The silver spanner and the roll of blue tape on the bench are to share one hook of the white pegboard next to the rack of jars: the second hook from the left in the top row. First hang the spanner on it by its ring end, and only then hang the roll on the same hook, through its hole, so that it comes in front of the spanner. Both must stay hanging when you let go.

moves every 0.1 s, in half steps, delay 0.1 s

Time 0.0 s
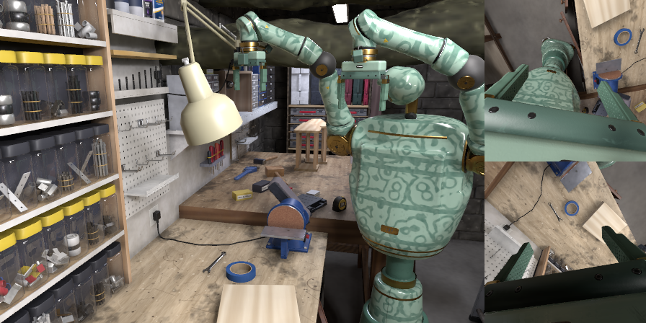C513 R507513589500600500576500435110e571492587 L586523517499600501424499565110e650500505

hold
R500506500e492516479 L500506500
R500520500e483542455 L500520500e501516502
R499534498e478558452 L499534498e502528501
R499538496e483556467 L499536498e502534499
R502530499e489542482 L502528499e502528499
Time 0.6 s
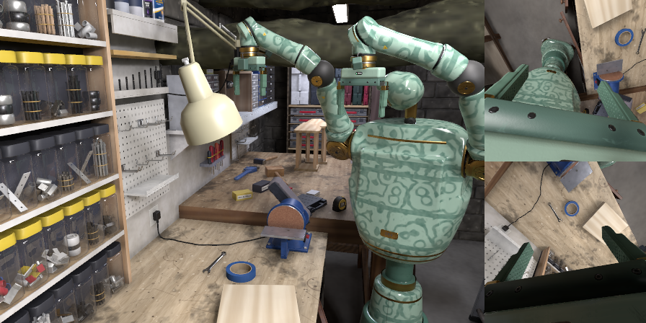C513 R506520589500600500576500435110e568502578 L585529517500600501424499565110e650505505

Re496520493 L503514503e502514501
R505500505
R503498503 L503498503
hold
hold
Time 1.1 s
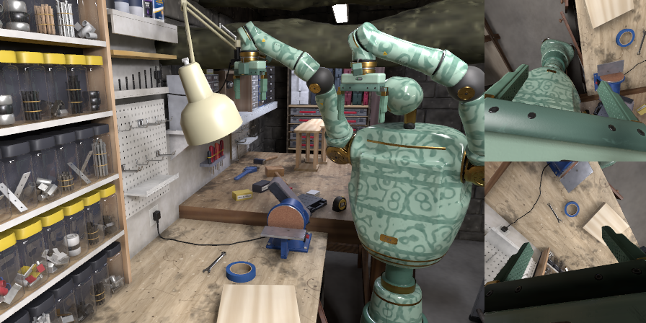C513 R507521589500600500576500435110e567505578 L586531517499600500424499565110e650507505

hold
R500502500
R495510495
R484522486501496498500
R471538477503494495500
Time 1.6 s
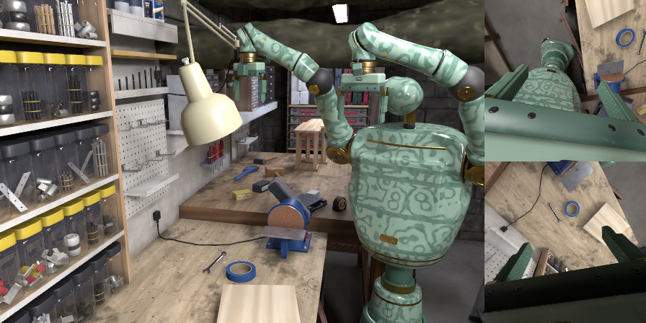C513 R505524588501600501577500436110e565507576 L586531517499600501424499565110e650507505

R461554471505494495500e464532477
R453570467504492493500e459542472
R446586463506490492500e451554466
R442602462507488494500e447568459
R438618463507488494500e447580461
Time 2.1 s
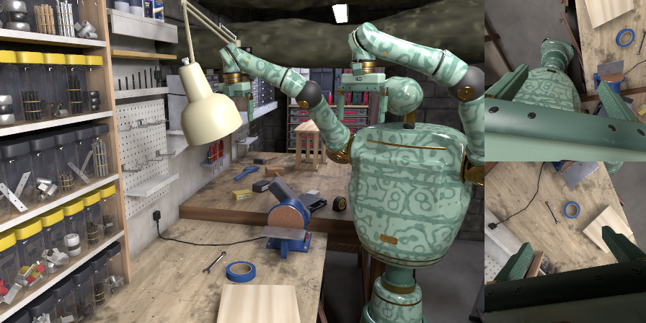C513 R492545579507600506582498443110e554520567 L586531517499600500424499565110e650507505

R436636466506488492500
R438648472507488494500
R443662481507488496500
R449670489505490496500
R456678498506490498500
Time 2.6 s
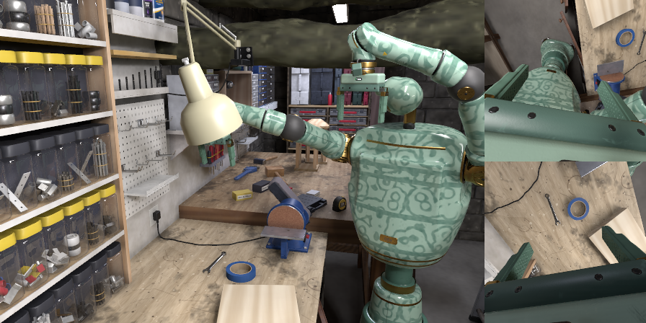C513 R476587572513598514588495452110e539549560 L586531517499600501424499565110e650507505

R463680508506490500500
R472680520504492501500
R481674528504492501500
R489666534502492501500
R495654541503494503500e503608526
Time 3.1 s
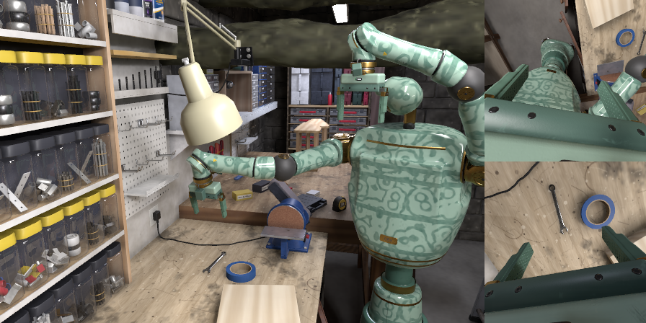C513 R469635578513597520591496459110e535582563 L585531517499600501424499565110e650507505

R502638545503496503500e509602531
R507622546501496504500e513588532
R510606543501496504500e515574531
R511588540501498504500e514562529
R512568534e513550523
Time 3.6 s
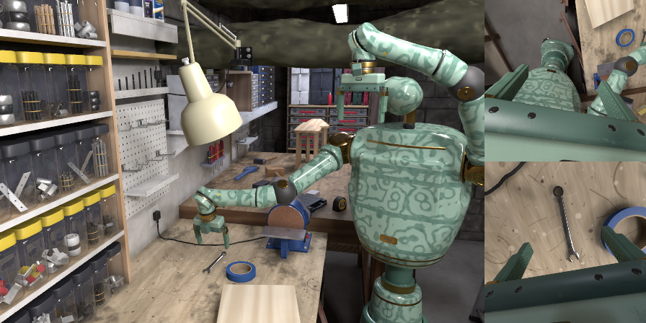C513 R471667590510597522592499462110e537605572 L586531517499600501424499565110e650507505

R509548526501500502500e511536518
R507530517e508522512
R504514507
hold
hold
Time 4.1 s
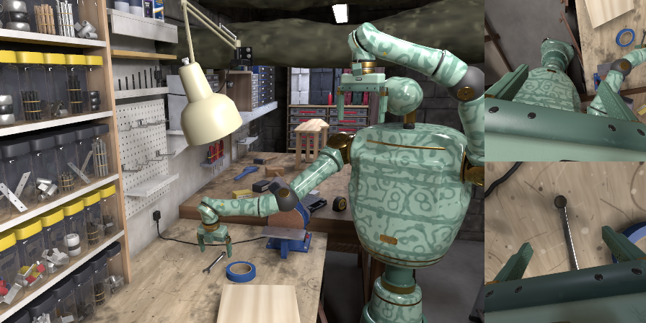C513 R473675594510597522592500462110e539610575 L586531517499600501424499565110e650507505

hold
R500498500
R500498500500500500460
R502502501500500500460
R504508501500500500460
R504510501500500500460
R504510501
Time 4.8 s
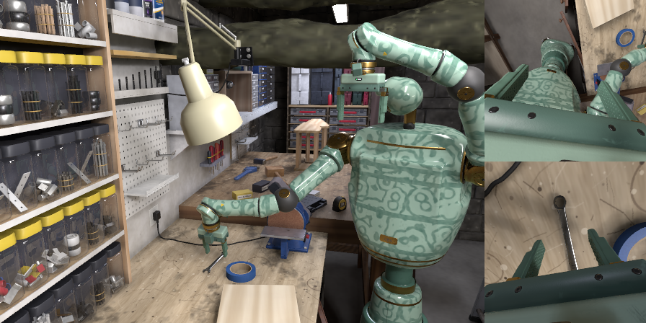C513 R473676594510597522592500462055e539611575 L586531517499600501424499565110e650507505

R505510503
R505510503
R502510501
R502510499
R500510500
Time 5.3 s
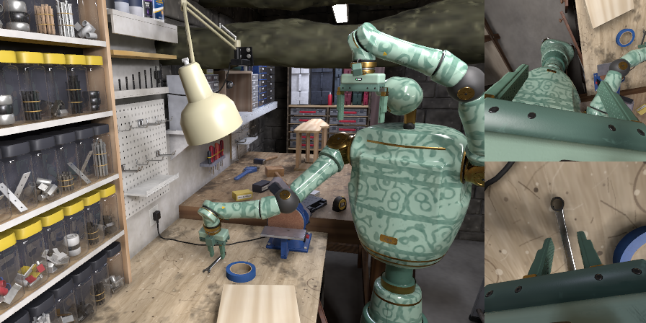C513 R474679594510597522592500462038e540612575 L586531517499600501424499565110e650507505

R500510500
R501510502
R501510502
R500510500
R500510500501498502500
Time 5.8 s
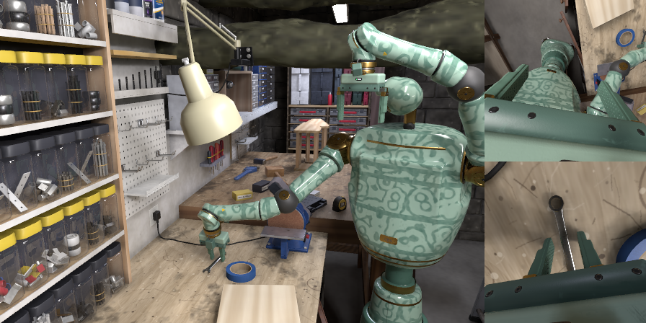C513 R474682594510597522592500462038e539613577 L586531517499600501424499565110e650507505

R500500500500500500500
R500500500500500500500
hold
hold
hold
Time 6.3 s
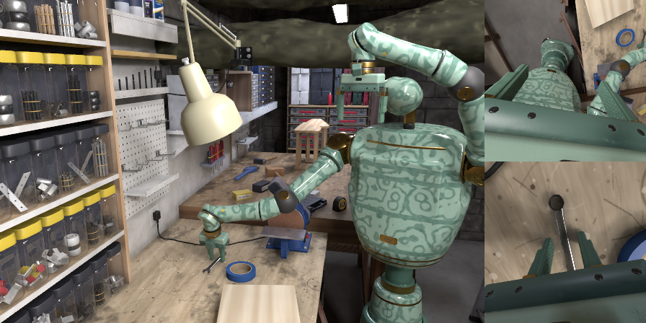C513 R474682594509597522592500462038e539613577 L586531517499600501424499565110e650507505

hold
R502500499500500500462
hold
hold
hold
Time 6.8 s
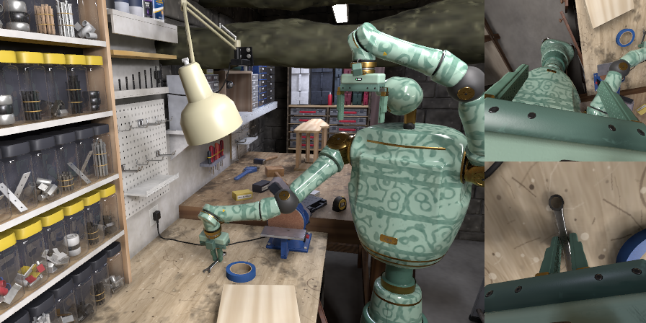C513 R474682594509597522592500462013e539613577 L586531517499600501424499565110e650507505

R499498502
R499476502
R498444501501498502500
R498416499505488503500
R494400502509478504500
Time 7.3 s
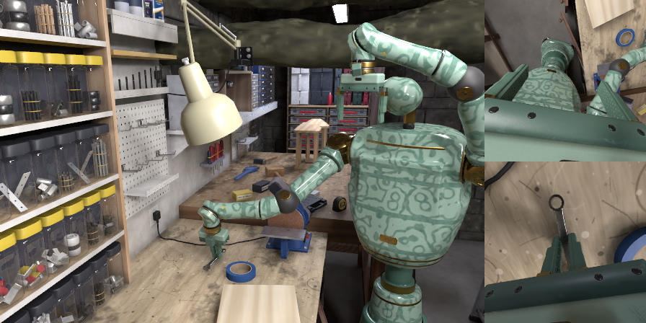C513 R473675594508597523593501464012e541611572 L585531517500600501424499565110e650507505

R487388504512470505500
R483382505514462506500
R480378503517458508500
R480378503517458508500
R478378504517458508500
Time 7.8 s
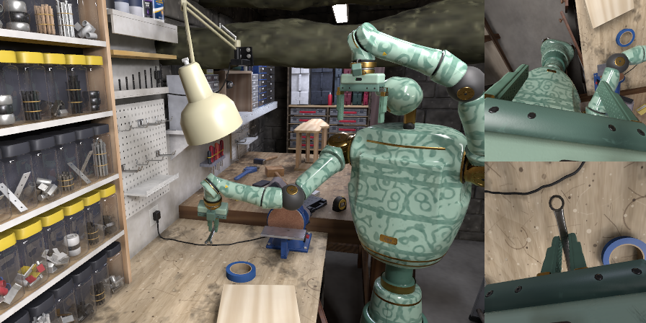C513 R469644595492594534599510497000e544601560 L585531517500600501424499565110e650507505

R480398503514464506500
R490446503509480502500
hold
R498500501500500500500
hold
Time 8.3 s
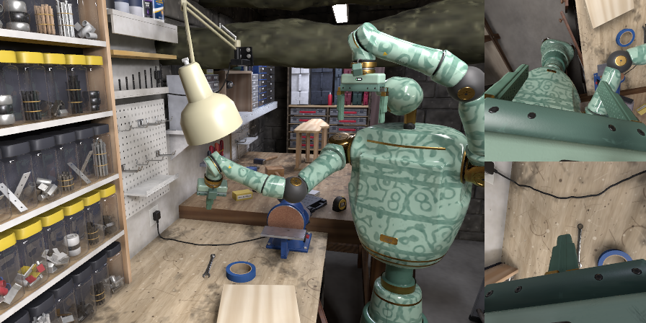C513 R466627595481590539597512519000e544595557 L586531517499600501424499565110e650507505

hold
R502504499500500500538
R500532494497504497500
R501564487495510495500
R500592484492516492500
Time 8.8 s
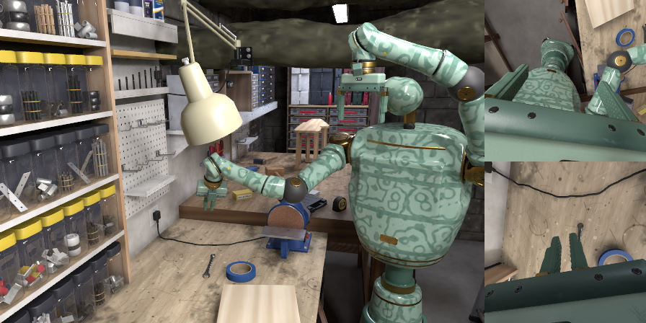C513 R465632594483591538598511516038e543598559 L586531517499600501424499565110e650507505

R501610481489520491500
R501614481487520491500
R501610483485518492500
R503596487488514493500
R501582489488512495500
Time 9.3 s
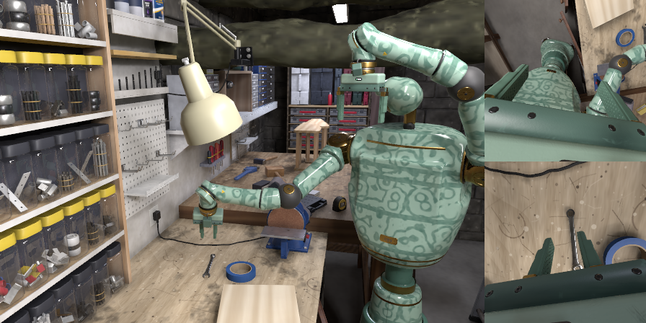C513 R466661590498595530600503498038e539606570 L586531517499600501424499565110e650507505

R502568493489508497500
R501552496491506498500
R501528498
R502510499
hold
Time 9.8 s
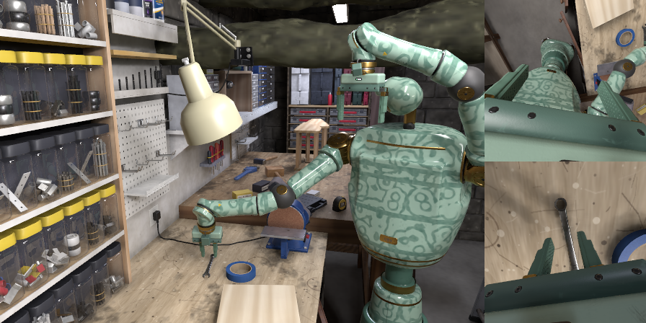C513 R467675588502597524600500491038e537608576 L585531517499600501424499565110e650507505

hold
R500498500
hold
hold
R500496500
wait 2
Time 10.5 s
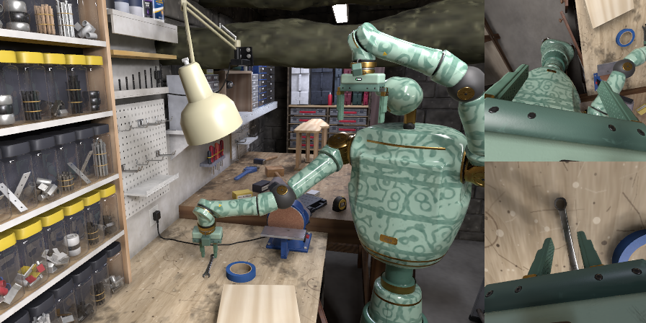C513 R466675588502597524600500492038e536608576 L586531517499600501424499565110e650507505

R501500502
hold
R502502499
R502506499
R504508501
R504510501
R504510499
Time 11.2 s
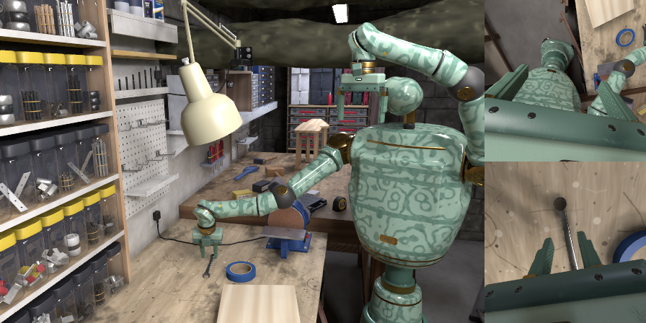C513 R467676588502597524600500492038e537608576 L586531517499600501424499565110e650507505

R502508501
R502508501
R502510501
R500512500
R500510500
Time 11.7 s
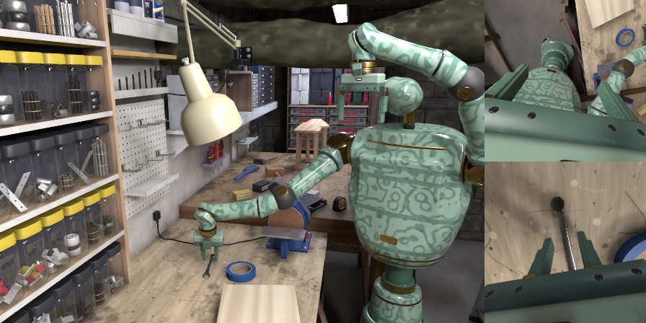C513 R467679588502597524600500492038e537609577 L586531517499600501424499565110e650507505

R500510500
R500510500
R502510499
R501510502
R500510500
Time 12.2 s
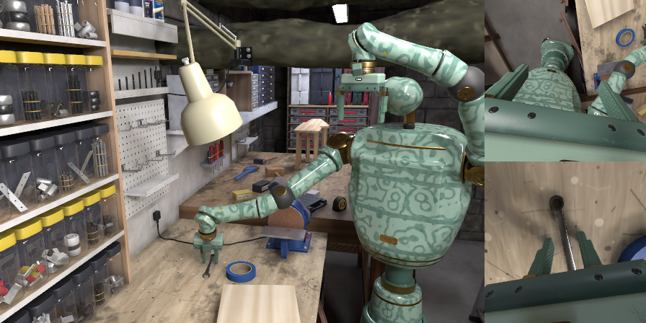C513 R467682588502597524600500492038e536609579 L586531517499600501424499565110e650507505

R500498500
hold
hold
hold
hold
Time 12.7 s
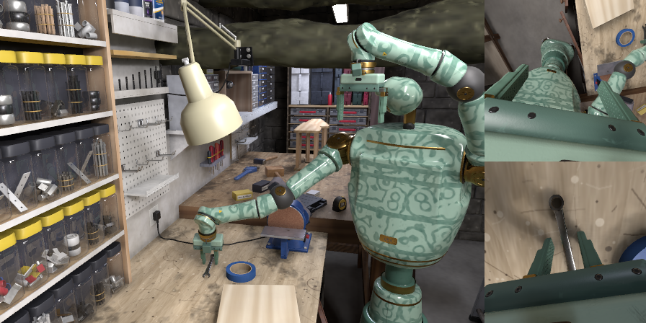C513 R467682588502597524600500492038e536609579 L585531517500600501424499565110e650507505

R501500502
R501500502500500500462
hold
hold
hold
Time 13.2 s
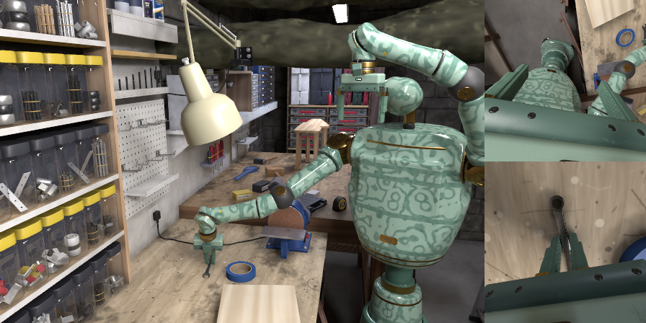C513 R467682589502597524600500492012e536609579 L586531517499600501424499565110e650507505

R500496500
R500470500
R500438500502498501500
R496408501507490502500
R491390505509480504500
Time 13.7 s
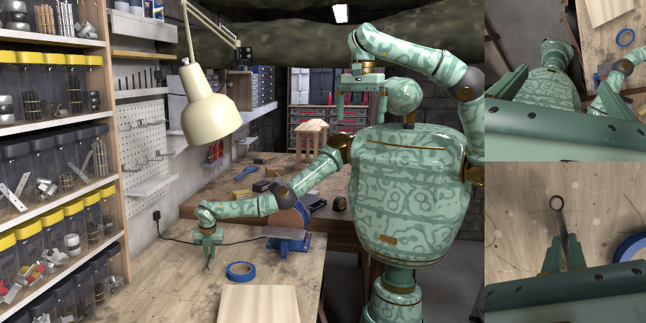C513 R466671589500597526600502495012e538608573 L585531517500600501424499565110e650507505

R487378506512472507500
R485372506517466508500
R486368508517464508500
R484368509515464508500
R482370509515462510500
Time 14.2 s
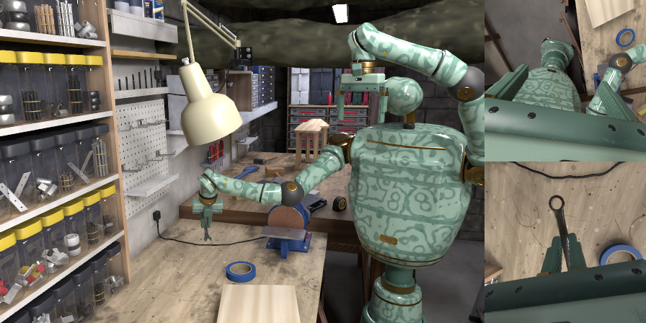C513 R462637590483592535596508527012e542598561 L586531517500600501424499565110e650507505

R479370508515462510500
R479372508515462510500
R477372508515462510500
R476372509515460510500
R474372509515460510500
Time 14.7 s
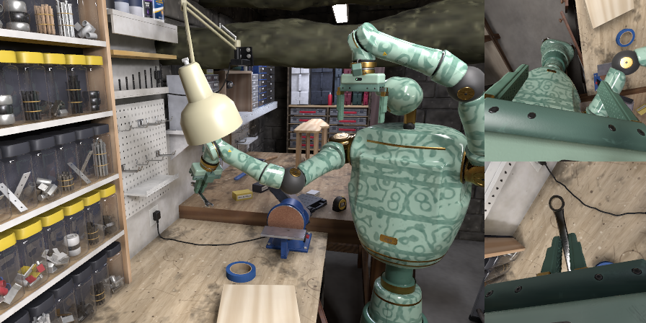C513 R455602592461584537579510561012e541584555 L586531517500600501424499565110e650507505

R469370509514460513500
R467372507514458515500
R463374508514458515500
R461374509514458515500
R457380510515458517500
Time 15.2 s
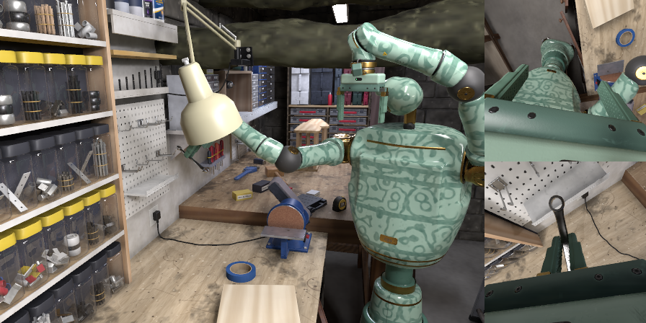C513 R446567594439574528548507587012e537564558 L586531517499600501424499565110e650507505

R453390511516460518500
R451408510513464517500
R449426510510468514500
R449452512508474512500
R454472515505480511500
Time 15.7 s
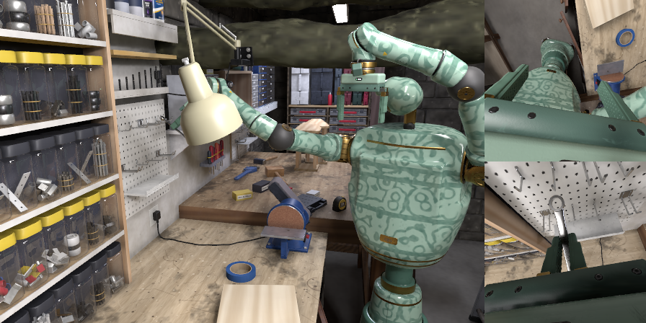C513 R431544597422561513516500599012e532550570 L586531517499600501424499565110e650507505

R469488509502488506500
R488498501501496502500
hold
R504500499
hold
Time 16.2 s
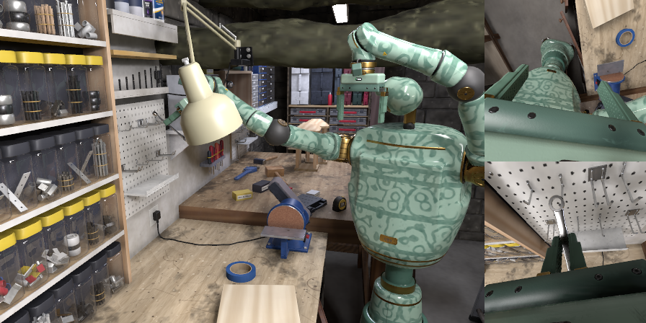C513 R428543598421560510513500599012e530548574 L586531517499600501424499565110e650507505

R500500500
R487506497500504500500
R474514497500508500500
R473520499500508500500
R478524502500506500500
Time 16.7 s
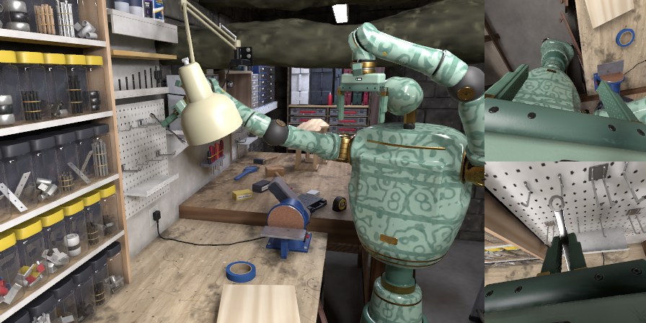C513 R423547597422560514518500598012e528549577 L585531517499600501424499565110e650507505

R487522504
R492518502
R492516502501500502500
R492516502501500504500
R492516502500500508500
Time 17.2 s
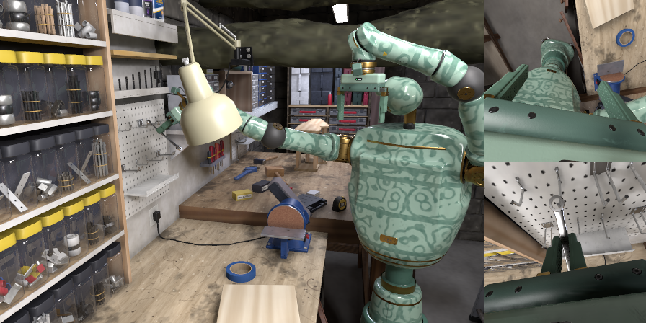C513 R420553598420559515519500598012e527553578 L586531517499600501424499565110e650507505

R492516502501500510500
R490514503503500512500
R492510502504500513500
R492508502502500516500
R492508502503500518500
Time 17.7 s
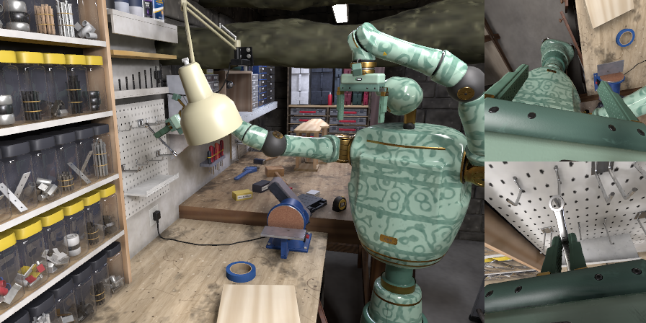C513 R418556599414549516519500598012e528560573 L586531517499600501424499565110e650507505

R492508502505502517500
R493506504505502517500
R492506502503500520500
R490508503504500522500
R490506503504500522500
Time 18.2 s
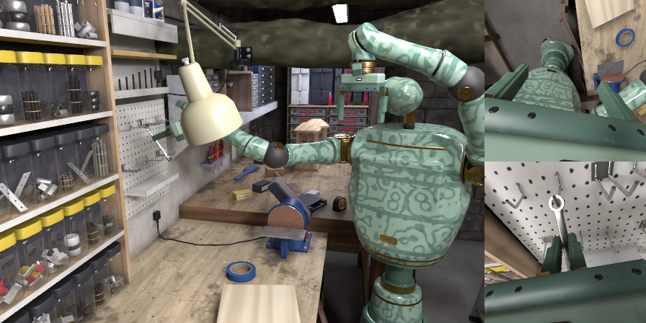C513 R415558599407532518519500598012e529570570 L586531517499600501424499565110e650507505

R490504503503500520500
R488504503503500520500
R488504503504500522500
R487504504506500521500
R487502504505500519500
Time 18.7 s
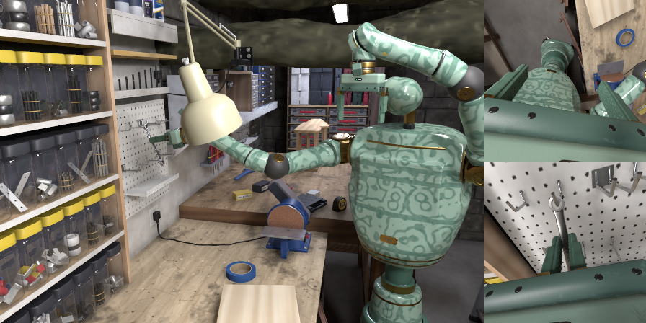C513 R412560600403513519519500598012e529579570 L586531517499600501424499565110e650507505

R485502504503500520500
R483500505503500520500
R476500505503500520500
R469500509503500518500
R465502510504498513500
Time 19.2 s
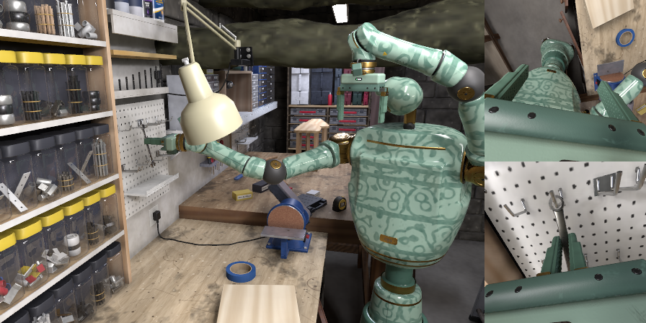C513 R405561601402495519519500598012e527584576 L586531517499600501424499565110e650507505

R465502510502498508500
R471504508501500504500
R481504505
R490502501
hold
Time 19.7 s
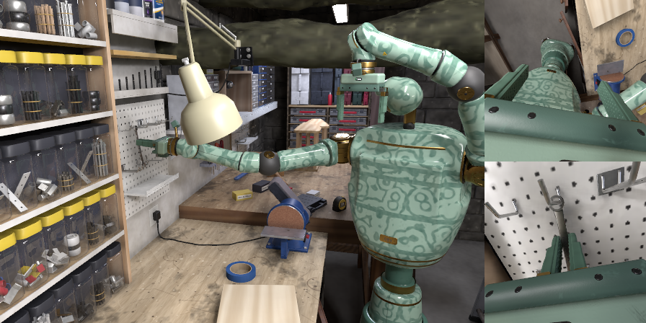C513 R398562603402491519519500598012e523577583 L585531517499600501424499565110e650507505

hold
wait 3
R504498499
hold
hold
hold
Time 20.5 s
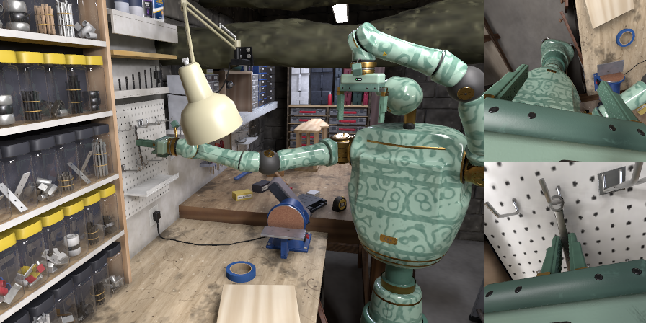C513 R399562603402491519519500598012e523577583 L586531517499600501424499565110e650507505

R502500501500500500520
hold
hold
R500498500
hold
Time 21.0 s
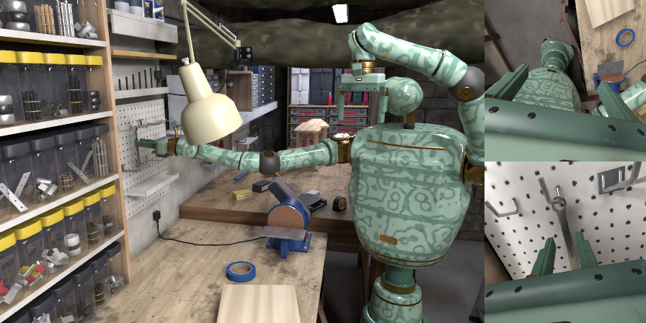C513 R399562603402491519519500598032e523578583 L586531517499600501424499565110e650507505

hold
hold
R506500500
R530500496e517544472
R558500484499500498500e534570449
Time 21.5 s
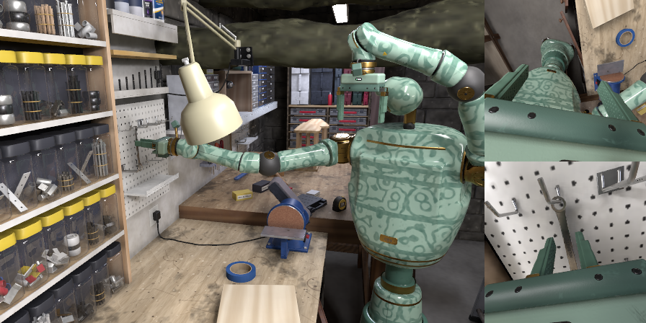C513 R401562603402492519519500598032e525582581 L585531517500600501424499565110e650507505

R580512474500502484500e547560429
R591530470501504466500
R592552472502502456500
R586566474501498450522
R580576475502494448500e539494447
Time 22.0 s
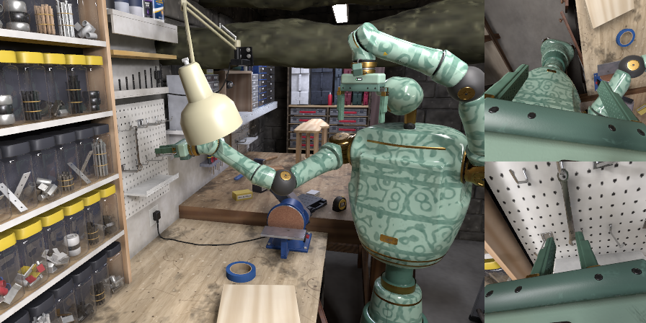C513 R423572595404520519518493598036e537592563 L586531517500600501424499565110e650507505

R577580477502488448500e533488455
R575584477500484448500
R573586478501482450500
R569588479501480450500
R568590477502478449500
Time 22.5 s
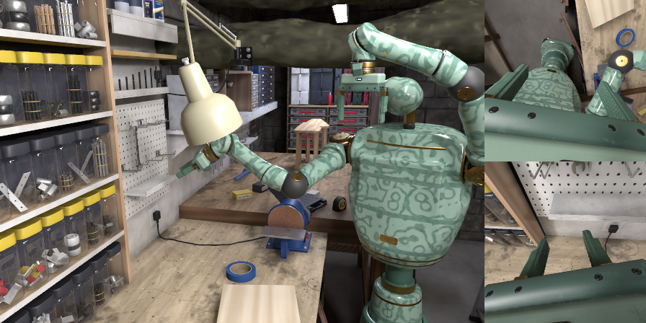C513 R443595589421561506498487599054e545591554 L586531517500600501424499565110e650507505

R570594476503474451500
R572598476504472453500
R575602477504472453500e513496488
R575604477506470455500
R574606475509468458500
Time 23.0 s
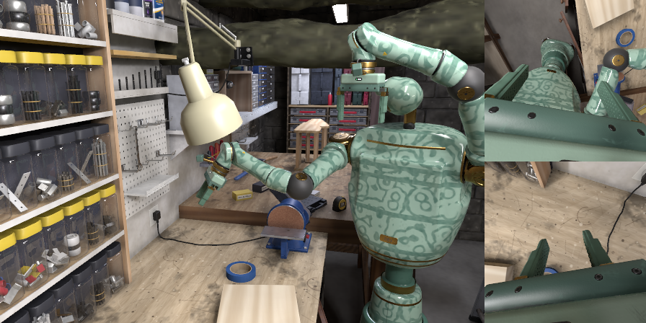C513 R462621583452588493468490594054e549591551 L586531517499600501424499565110e650507505

R574610475511468459500
R573612478512468461500
R567610481511466466500
R560606483513466471500
R552600485511470474500
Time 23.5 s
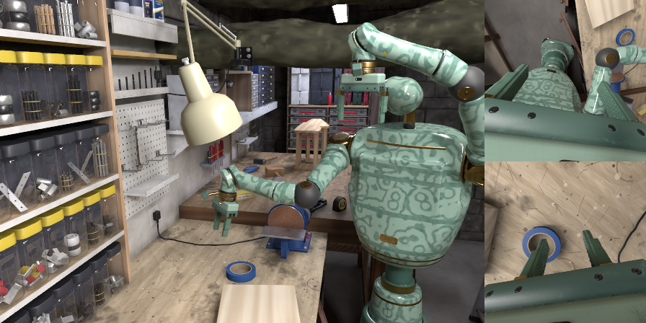C513 R481651577485599494438495579054e555600550 L586531517499600501424499565110e650507505

R541590491511474478500
R531578493508478485500
R522564496506484490500
R514550498502490493500
R506526500
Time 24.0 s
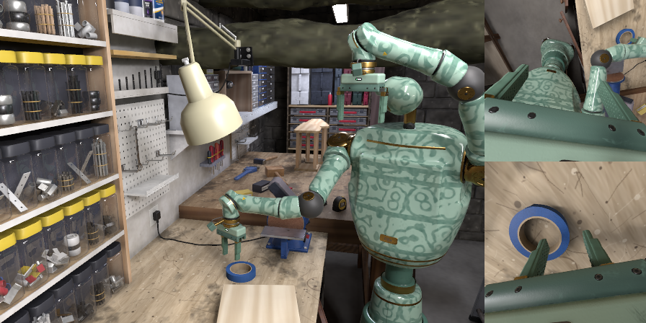C513 R489671575500600500425500566054e557609553 L586531517499600501424499565110e650507505

R502508499500498500500
hold
R502498499500500500500
R501500502
R500512500
R500524500
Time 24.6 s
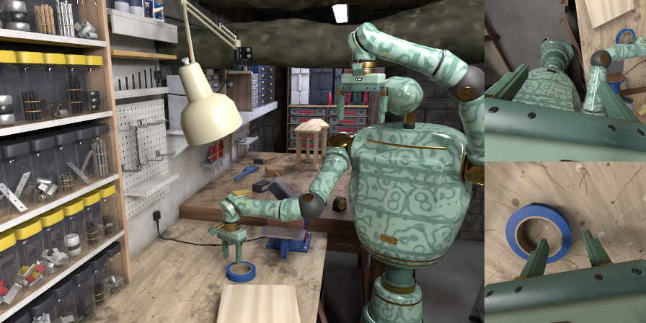C513 R489674575500600500424500565054e558610554 L586531517499600501424499565110e650507505

R498530501
R498528499
R499524498
R502518499
R502510499
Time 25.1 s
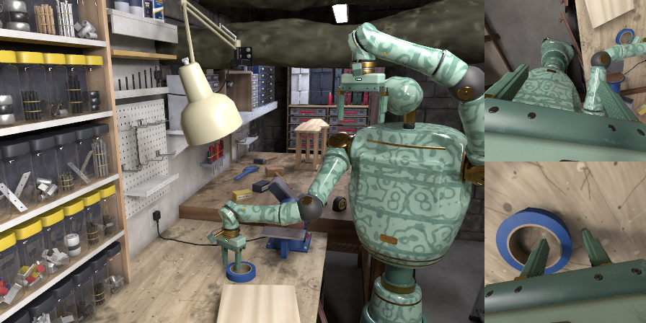C513 R489680575500600500424500565054e558613556 L586531517499600501424499565110e650507505

R500502500
hold
hold
R500498500500500500460
R500498500500500500460
R500500500500500500460
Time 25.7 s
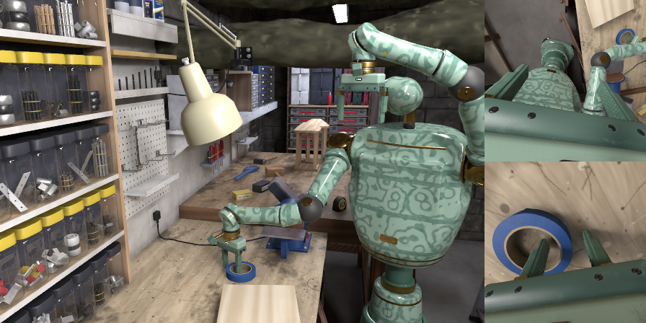C513 R489681575500600500424500565025e558613556 L586531517499600501424499565110e650507505

R500500500500500500484
hold
hold
R501494502
R501470502500502500500
R496440501498504501500
